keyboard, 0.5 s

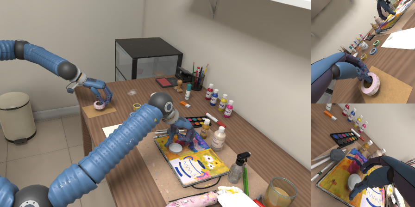R 148 643 736, 0 100 0, 94 0 35, 71, tips 15 -2 142, 24 84 142, 6 84 142, -9 31 71. L -205 657 1009, 29 96 5, -94 30 -17, 9, tips 15 -31 144, 23 -54 141, 6 -55 141, -10 -51 137. Camera 1453, 5 53 85, 100 -10 0

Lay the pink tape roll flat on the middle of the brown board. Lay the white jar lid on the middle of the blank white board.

R> f19 L> f14 s1 j1 x3 thumb 0 3 0 index 0 -2 2
